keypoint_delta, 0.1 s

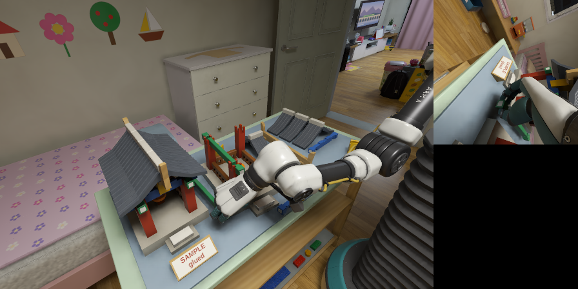R -8 489 391, -26 89 37, -82 0 -57, 15, tips 14 33 124, 24 62 125, 6 63 125, -10 40 59, -21 40 53. Base. Camera 545, -4 55 84, 100 7 0

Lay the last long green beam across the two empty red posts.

R500497500488500491512501508t503524491i498488496m500490496r500501499l500501499 B500500500
